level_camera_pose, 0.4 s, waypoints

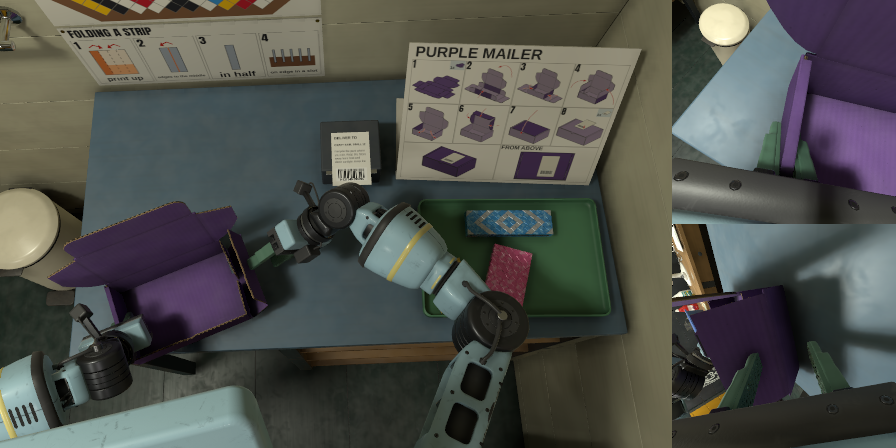R -145 1053 263, -71 63 -31, 57 78 26, 54. L -420 1104 158, -21 84 49, 92 0 39, 9. Base. Camera 1945, -1 95 30, 100 1 0
R464763316429563469557578526054 L395776289479584549592500539009 B500500500

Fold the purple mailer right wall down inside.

R457764313429563469557578526068 L395779290478584549592501540007
